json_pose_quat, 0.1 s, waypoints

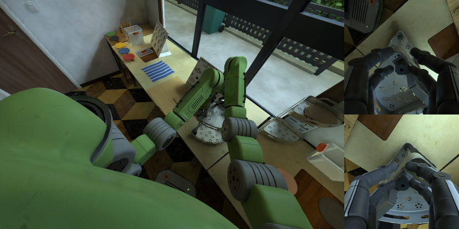R 651 -19 319, 1 0 -100, 20 -98 0, 12, tips 18 -14 146, 18 14 146, -18 21 147, -18 -17 147. L 508 54 320, 0 0 -100, 92 39 0, 27, tips 18 22 147, 18 -21 147, -18 -22 147, -18 22 147. Base. Camera 97 32 901, 47 24 -85, 45 -89 0
{"right": {"position": [0.651, -0.019, 0.319], "rotation": [0.002, 0.995, 0.101, 0.004], "gripper": 0.012, "thumb": [0.018, -0.014, 0.146], "index": [0.018, 0.014, 0.146], "middle": [-0.018, 0.021, 0.147], "ring": [-0.018, -0.017, 0.147]}, "left": {"position": [0.508, 0.054, 0.320], "rotation": [0.001, 0.554, 0.832, -0.001], "gripper": 0.027, "thumb": [0.018, 0.022, 0.147], "index": [0.018, -0.021, 0.147], "middle": [-0.018, -0.022, 0.147], "ring": [-0.018, 0.022, 0.147]}, "base": [0.000, 0.000, 0.000]}

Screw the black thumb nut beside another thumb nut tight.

{"right": {"position": [0.650, -0.031, 0.319], "rotation": [0.002, 0.975, -0.223, 0.002], "gripper": 0.000, "thumb": [0.018, -0.002, 0.141], "index": [0.018, -0.003, 0.139], "middle": [-0.018, -0.001, 0.139], "ring": [-0.018, 0.002, 0.138]}, "left": {"position": [0.499, 0.047, 0.320], "rotation": [-0.002, 0.249, 0.968, -0.004], "gripper": 0.029, "index": [0.018, -0.022, 0.147], "middle": [-0.018, -0.023, 0.147], "ring": [-0.018, 0.023, 0.147]}, "base": [0.000, -0.001, 0.001]}
